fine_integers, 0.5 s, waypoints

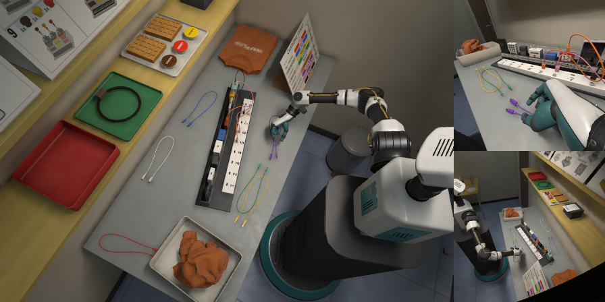R 323 -409 65, -11 67 -73, 98 19 3, 9, tips 15 30 124, 15 64 125, 7 44 73, -10 40 65, -21 39 59. Base. Camera 486 351 1352, 6 -45 -89, -99 -17 2
32330,-40867,6534,-15817,-19423,-6493,922,1483,2981,12401,1506,6422,12515,652,4384,7336,-973,4036,6524,-2121,3917,5922,0,0,0

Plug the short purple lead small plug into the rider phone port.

32262,-39493,6050,-16009,-18426,-6878,974,1478,2933,12407,1465,6478,12521,649,4379,7417,-972,4029,6609,-2102,3922,5987,2,1,0
